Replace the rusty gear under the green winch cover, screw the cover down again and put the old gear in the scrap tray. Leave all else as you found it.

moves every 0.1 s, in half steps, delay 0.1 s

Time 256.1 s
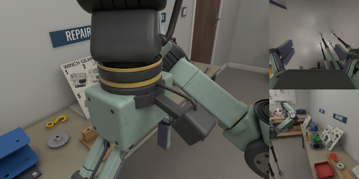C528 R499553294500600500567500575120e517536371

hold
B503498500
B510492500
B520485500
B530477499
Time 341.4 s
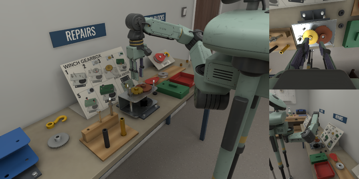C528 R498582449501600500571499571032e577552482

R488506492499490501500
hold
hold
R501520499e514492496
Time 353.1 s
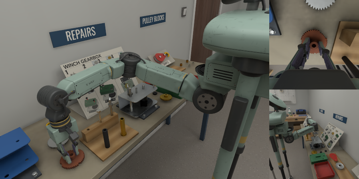C528 R433624368500600500566500575026e490564439

hold
hold
hold
hold
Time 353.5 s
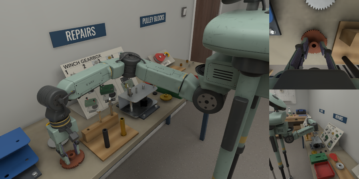C528 R433624368500600500566500575039e490564439

hold
R500496500
R500476500
R500454500
R500428500
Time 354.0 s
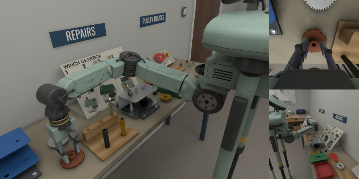C528 R433621368500600500566500575039e490563438

R500414500
R500404500
R497400503
R495400509
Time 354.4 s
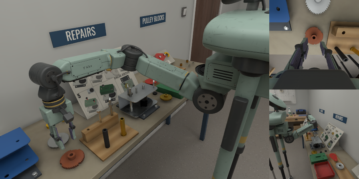C528 R433603368500600500566500575039e492555436

R492402517
R487416529
R481440542
R475466555
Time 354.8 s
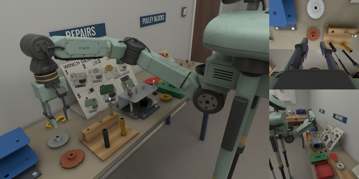C528 R432585372500600500566500575039e494547433

R474488560
R475498555
R478500545
R489500525
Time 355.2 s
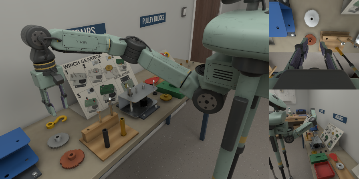C528 R426581385500600499566500575039e495546435

hold
hold
R500500500
hold
B500506500
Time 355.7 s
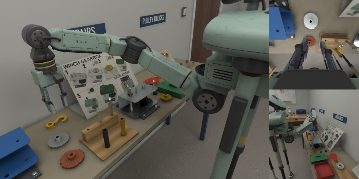C528 R425581387500600500566500575039e495547436

B501515500
B502524500
B503531500
B503533500
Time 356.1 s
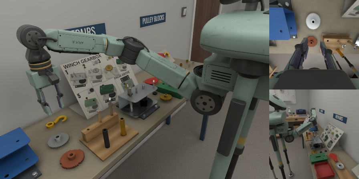C528 R421581383500600500566500575039e491547432

R500500500 B503532500
B502526500
B502516500
hold
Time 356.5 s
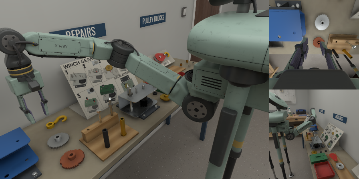C528 R411581374500600500566500575039e482547423

hold
hold
hold
hold
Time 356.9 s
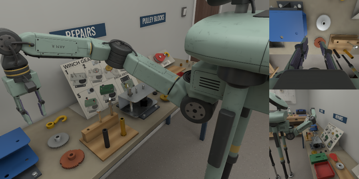C528 R410581373500600500566500575039e481547423

hold
R501500511
R500500524
R500500545
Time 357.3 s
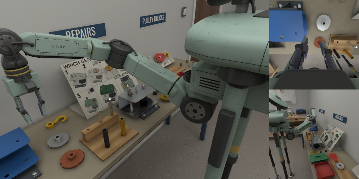C528 R410581373500600500566500575039e481547423

R499502561
R498516565
R498536560
R500564545
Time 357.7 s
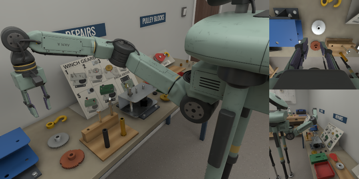C528 R410582385500600500566500575039e484548429

R500586533
R501592517
R500590508
R499580504
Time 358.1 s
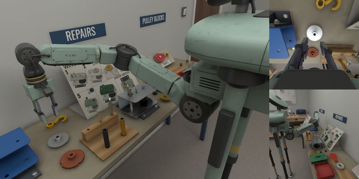C528 R410598392500600500566500575039e486555437

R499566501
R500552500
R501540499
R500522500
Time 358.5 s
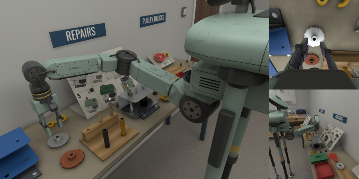C528 R410611393500600500566500575039e486562440

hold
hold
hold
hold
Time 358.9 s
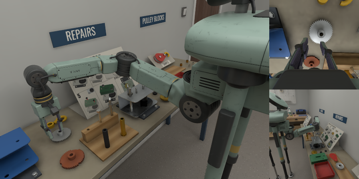C528 R410615393500600500566500575039e486564441

R500490500
R500482503
R501484514
R497494530
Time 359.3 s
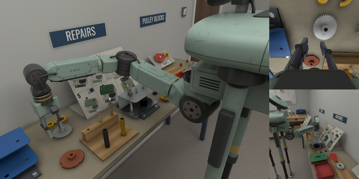C528 R410614393500600500566500575039e486563441

R496500547
R494504554
R496510547
R498516536
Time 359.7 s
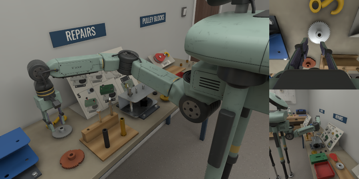C528 R409613401500600500566500575039e488563444

R500514518
hold
hold
hold
